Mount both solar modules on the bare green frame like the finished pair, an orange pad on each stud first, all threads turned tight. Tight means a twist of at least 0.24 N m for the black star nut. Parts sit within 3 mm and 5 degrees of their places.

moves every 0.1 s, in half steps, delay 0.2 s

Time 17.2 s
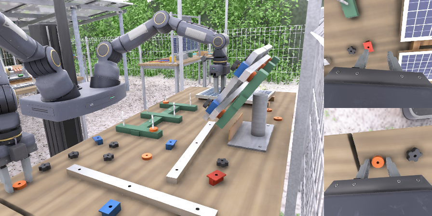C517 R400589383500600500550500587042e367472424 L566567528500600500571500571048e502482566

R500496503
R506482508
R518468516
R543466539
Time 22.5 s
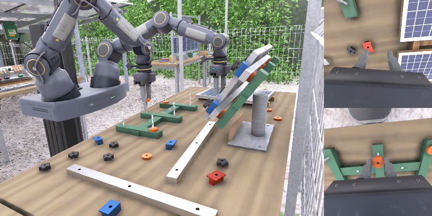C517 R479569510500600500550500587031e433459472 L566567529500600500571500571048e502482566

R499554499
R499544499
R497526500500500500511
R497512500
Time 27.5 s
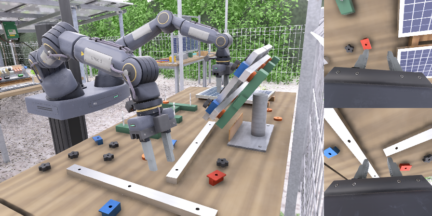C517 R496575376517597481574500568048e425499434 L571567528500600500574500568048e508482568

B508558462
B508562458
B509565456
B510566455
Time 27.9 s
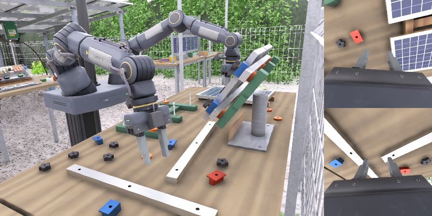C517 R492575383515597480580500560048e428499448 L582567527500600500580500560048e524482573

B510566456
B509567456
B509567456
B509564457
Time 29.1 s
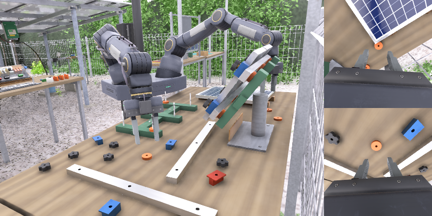C517 R485575410507597476596500528048e446499493 L619567514500600500596500528048e580482577

hold
hold
hold
hold
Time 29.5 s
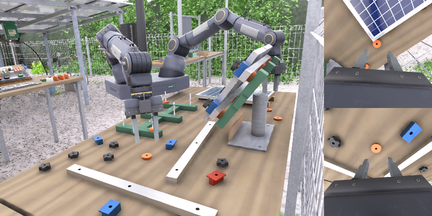C517 R484575411507597475596500527048e447499495 L620567513500600500596500527048e582482577

hold
hold
hold
L499516501
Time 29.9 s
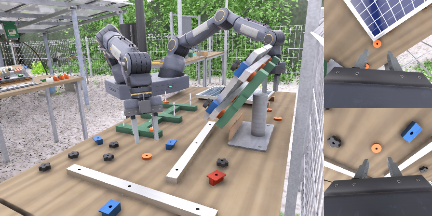C517 R484575411507597476596500527048e447499495 L620567513500600500596500527048e582482577

R500500503 L497536500
R497516503 L497556500
R497534503 L499566499
R494546503 L497566500
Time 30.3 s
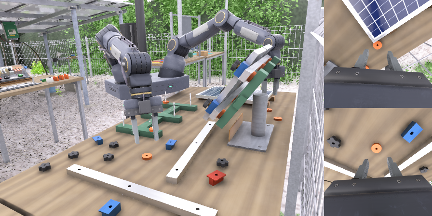C517 R484575411507597476596500527048e448499495 L620573513500600500596500527048e583484576

R494550503 L497556500
R497540503 L499540501
R499528504499502499460 L500526503499502499460
R497514503499502499460 L500514503500502500460
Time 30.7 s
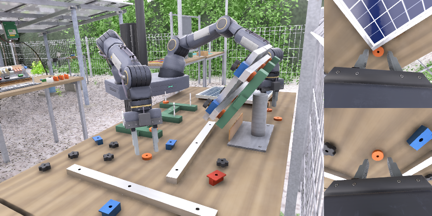C517 R483586411507597476596500527048e448504494 L620586512500600501596500527048e584492574

R497502503500500500460 L499502501500500500460
R500498503 L499498501500500500462
hold
hold
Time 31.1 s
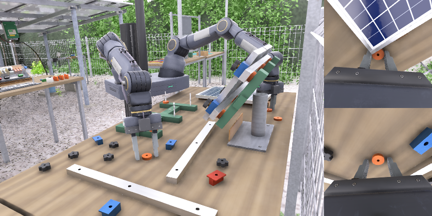C517 R483588411507597475597500526048e448506494 L620589512500600500597500526031e585494573

hold
R499498501500500500466
R499494504 L499494501
R496480510 L499478501
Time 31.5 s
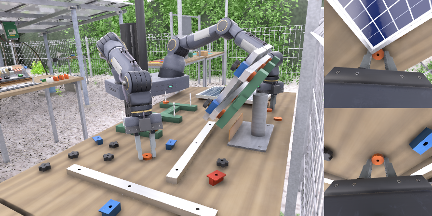C517 R483589411507597475597500526031e448506494 L620589512500600501597500526030e584494573

R491464522 L499454501
R480456546 L497426503
R467454573 L497406503
R459454590 L481400507
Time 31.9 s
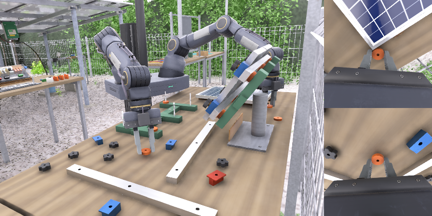C517 R482584415507597475597500526030e446501494 L620582512500600501597500526030e584491574

R457452601 L455398511
R456450606e448406555 L423424520
R455450607 L395458527
R455450607 L380482529
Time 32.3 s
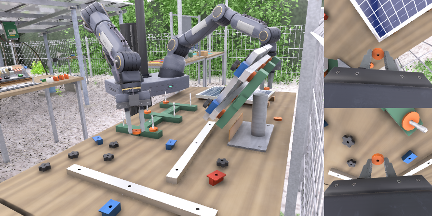C517 R475575431507596475597500526030e434477503 L615564513500600500597500526030e580477578

R457450604 L380488529
R460454598 L380490529
R461458591 L378490530
R470474572 L378490530
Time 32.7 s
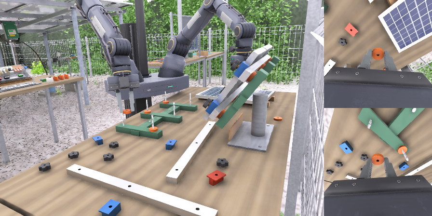C517 R464564454507596475597500526030e424458518 L590557518501600500597499526030e571461585

R480494549 L380490529
R491504525 L381490527
R498504509 L381490527
L385490529
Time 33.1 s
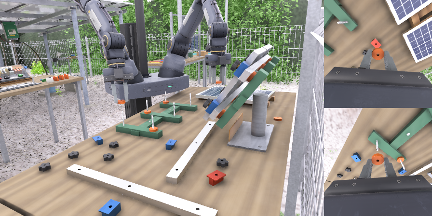C517 R457559470507597475597500526030e419449531 L560555525501600500597499526030e561452589

L395490527499500501500e469484504
L419500521
L448512515
L472514507
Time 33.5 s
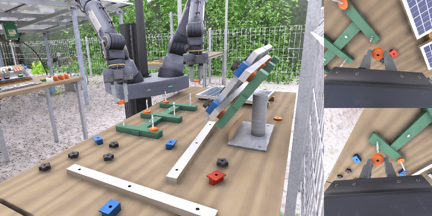C517 R457559470507597476597500526030e419449531 L536553530501600500597500526030e552446590

L492508503
hold
hold
hold
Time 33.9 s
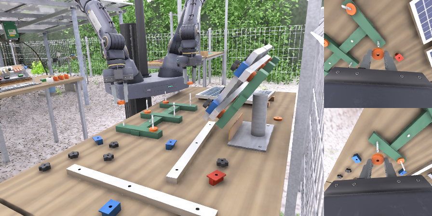C517 R457559470507597476597500526030e419449531 L531556531500600500597500526030e549446589

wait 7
R502498504
hold
hold
R501514501 L502516504
R501530501 L502532504
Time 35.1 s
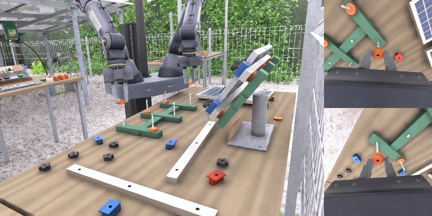C517 R457559470507597476597500526030e419449531 L531556531500600500597500526030e549446589

R499530501499500501500 L502538504
R500522503 L502536504
R500518503 L502528504
R500516503 L500522503
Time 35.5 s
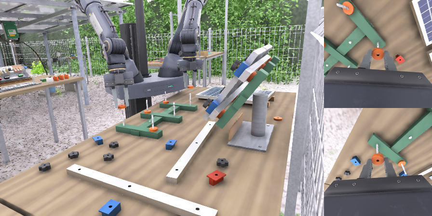C517 R457564470507597475597500526030e420451528 L531562531500600500597500526030e549448585

R500508503 L500520503
R500502503 L500518503
hold
hold
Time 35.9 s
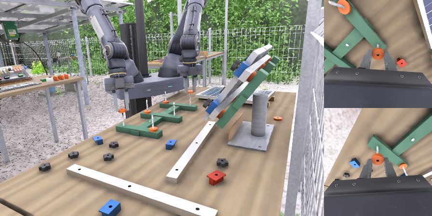C517 R457568470506597475597500526030e422452526 L531567532500600500597500526030e549451582

R500498503 L500498503
hold
R500502503 L500502503
R500516503e498512487 L500518503
R500534503 L500536503
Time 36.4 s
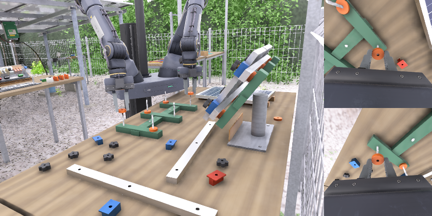C517 R457568470506597475597500526030e422452526 L531569532500600500597500526030e548451581

R499550501 L501550501
R501554501 L501554501
R501544501 L500544503
R500528503499500499512 L500528503500500500512
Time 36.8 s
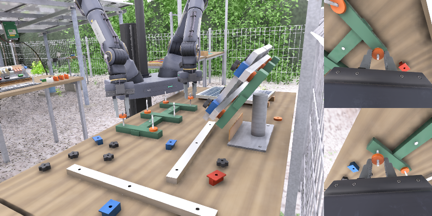C517 R457573470506597475597500526030e423456521 L531574532500600500597500526030e548455576

R499510504 L500512503
hold
hold
R501498501
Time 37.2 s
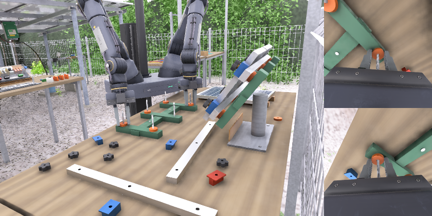C517 R457582470507597475597500526030e427459517 L531583532500600501597500526030e547458571

hold
R501496501 L500496503500500500505
R501482496500498500500 L500480503
R500470482500498500504 L501456501
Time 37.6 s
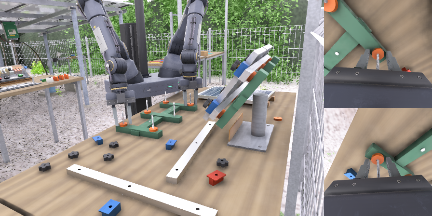C517 R457582470507597475597500526042e427459517 L531583532500600500597500526042e547458571

R503474449500496500500 L503424500496502499500
R507484412500492500500 L511402494490508499500
R506492395500490500500 L533416478469526496500
R501492388499490501500 L560444463449542494500
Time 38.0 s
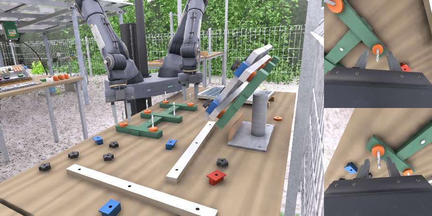C517 R458578464507597475596500528042e423459517 L532573531501600499597500525047e548453578

R486492393499490501500 L581474458449544497500
R466492394500488500500 L600494455457536499500
R437492408499488499500 L611512460473522500500
R415492426497488500500 L614522466486510501500
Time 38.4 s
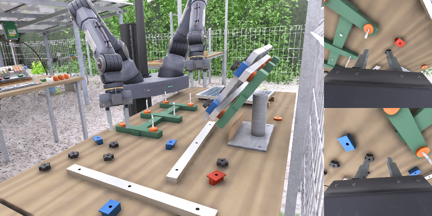C517 R457576440509597476594500535046e420472508 L543560524499595469600501500047e555446594

R399492444497490500500e453548493 L617526471493504499500
R397492461499490499500e452544497 L616528473496502499500
R401494470499492501500e462540498 L615528471496504502500
R412494472499492501500e473538497 L616528470496504502500
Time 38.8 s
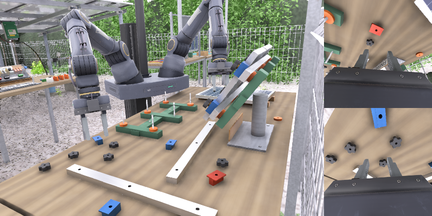C517 R443575424511597477591500543046e412484504 L565564517495590457599500489047e575457597

R437494481 L615528469494502500500
R454496488500496500500 L613528462494502500500
R474496493 L603528445494504500500
R491498498 L587526425
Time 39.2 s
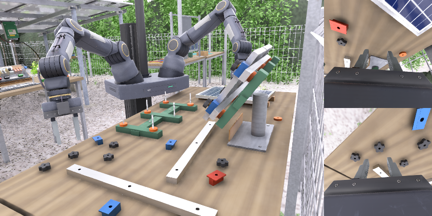C517 R423574417512597477588500548046e405491503 L590570510493589455599500486047e590473600

L563522412496502499500
R499498501 L538516410
L522512428
L512506448499500499500
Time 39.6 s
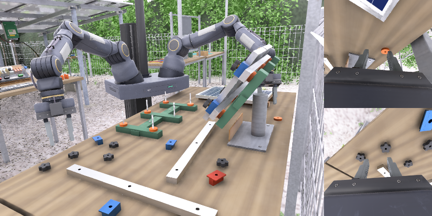C517 R419574415513597478587500549046e404493503 L613577494491587452599501483047e596493591

L504500471
L501498487
hold
hold
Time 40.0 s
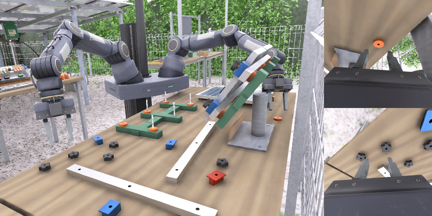C517 R418574415513597478587500549046e404493503 L617579482491587451599500483047e593504580

hold
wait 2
L499510504
L500522506
L500530506
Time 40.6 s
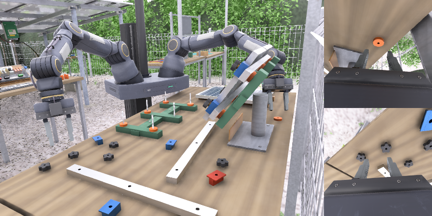C517 R418574415513597478587500549046e404493503 L617579481492587451599500483047e592504579

L500528503
L499526501
L500518503497502500460
L500508503497500500460
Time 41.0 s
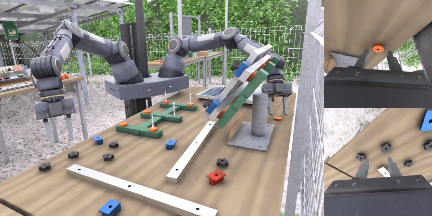C517 R418574415513597478587500549046e404493503 L617584482492587451599500483047e593507579

L500500503500500500460
L500498503500500500460
L499498504500500500500
hold
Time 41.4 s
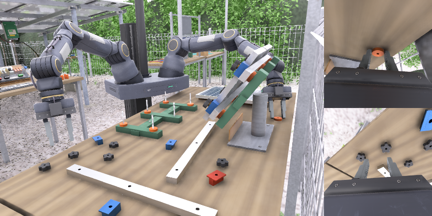C517 R418574415513597478587500549046e404493503 L617588482491587451598500483030e593509579

L499496504
L496482510
L493466523e514472523
L483460558
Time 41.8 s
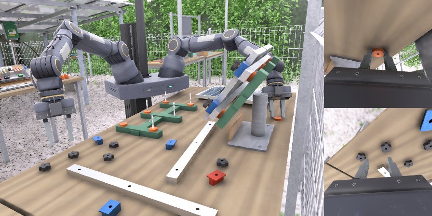C517 R418574415513597478587500549046e404493503 L616588482491587451598500483030e593509579

L469464591
L457462604500498500500
L449458605
L435450590501496501500
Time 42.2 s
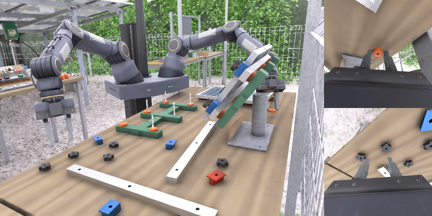C517 R418574415513597478587500549046e404493503 L612580493492586450599499483030e597496591

L422442575501494501500
L409436553501494501500
L403434533501492501500
L395440515500492500500
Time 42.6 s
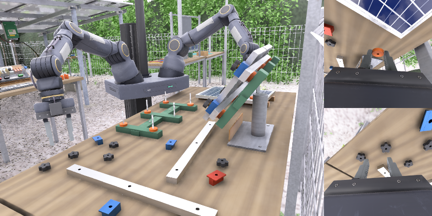C517 R418574415513597478587500549046e404493503 L598570512494586450599499487030e593473605

L390450503500492500500
L386466489500494503500
L384480476499496501500
L384492468500496500500
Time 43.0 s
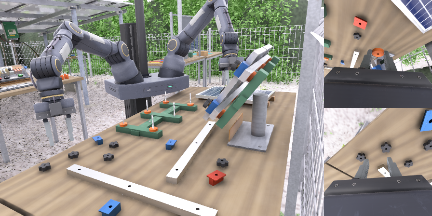C517 R418574415513597478587500549046e404493503 L579558516497587450600499492030e577455605

L382498461500496500500
L382502458
L386502459500498500500
L385502461500496500500
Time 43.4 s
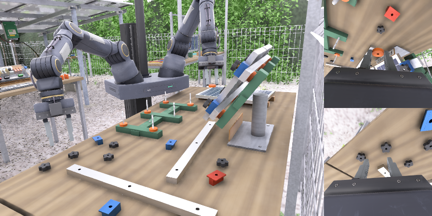C517 R418574415513597478587500549046e404493503 L550555509498587450600500496030e558448593

L386502462e410508454
L393502463499498501500e420514460
L408504468499498501500e430516467
L432512479e445516472
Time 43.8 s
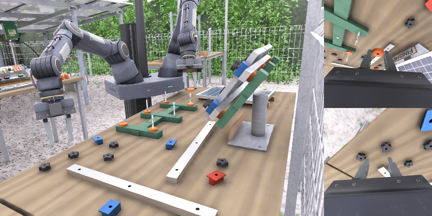C517 R418574415513597478587500549046e404493503 L525556499500587450600500498030e537448581

L460518488e462516476
L483514495e481512485
Le495506493
L500500503
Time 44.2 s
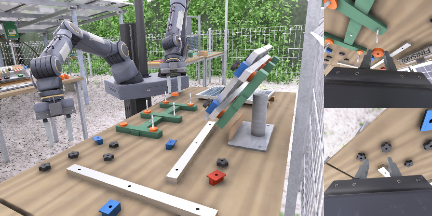C517 R418574415513597478587500549046e404493503 L510558493500587450600500500030e525451575

L500498503500498500500
hold
hold
hold
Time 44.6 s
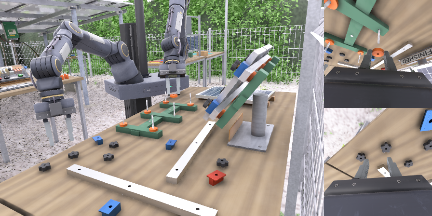C517 R418574415513597478587500549046e404493503 L509560493500587450600500500030e524452574

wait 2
L500512506
L502526507
L502528507
L502522504
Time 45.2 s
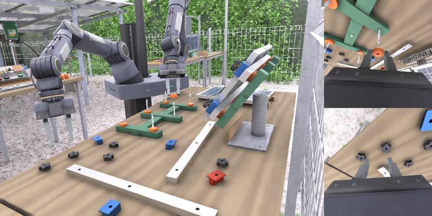C517 R418574415513597478587500549046e404493503 L509561493500587450600500500030e523452574

L500518503
L500516503
hold
L502502504
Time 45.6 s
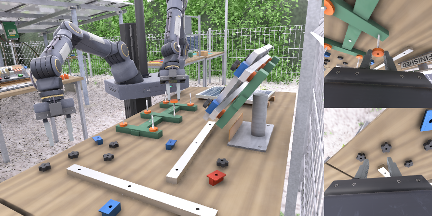C517 R418574415513597478587500549046e404493503 L509566493500587450600500500030e520454571

hold
hold
L500516503
L500536503
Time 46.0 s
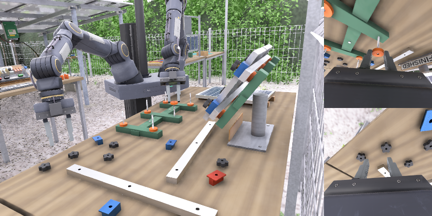C517 R418574415513597478587500549046e404493503 L509568494500587450600500500030e519455571

L500552503
L500556503
L501542501
L501526501500500500512
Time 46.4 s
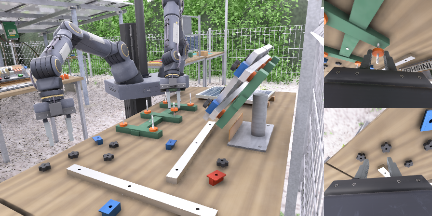C517 R418574415513597478587500549046e404493503 L509577494500587450600500500030e515459567

L500512503
hold
hold
R503498506 L500496503
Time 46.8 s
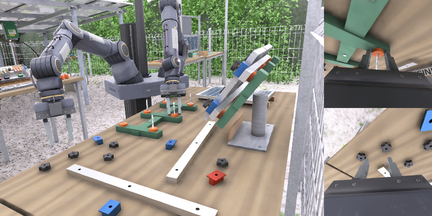C517 R418574415513597478587500549046e404493503 L509582494500587450600500500041e511464564

R513498512503500503500 L505482507
R527498521507500504500 L511468515503500500518
R550498534515500508500 L532460542511500499500
R562498545519500512500 L552460568520500499500
